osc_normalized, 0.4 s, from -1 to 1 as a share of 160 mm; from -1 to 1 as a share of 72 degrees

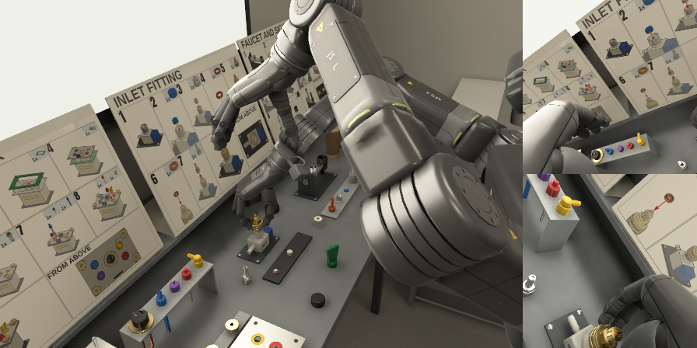R 557 -72 76, 0 0 -100, 96 27 0, 23, tips 15 28 124, 24 66 125, 6 66 126, -10 43 56, -22 42 51. L 500 66 350, 0 0 -100, -100 0 0, 96, tips 15 12 123, 21 -106 124, 4 -106 125, -13 -107 122, -28 -104 102. Base. Camera 340 647 638, 23 -83 -51, -97 -23 -6

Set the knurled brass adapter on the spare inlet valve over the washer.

[0.001, 0.002, 0.001, -0.007, 0.000, -0.633, 0.82, 0.000, 0.000, 0.000, 0.000, 0.000, 0.000, 0.000, 0.000, 0.000, 0.000, 0.000, 0.000, 0.000, 0.000, 0.000, 0.000, 0.002, 0.000, 0.000, 0.000, 0.000, -1.00, 0.000, 0.000, 0.000, 0.000, 0.000, 0.000, 0.000, 0.000, 0.000, 0.000, 0.000, 0.000, 0.000, 0.000, 0.000, 0.000, 0.000, 0.000]
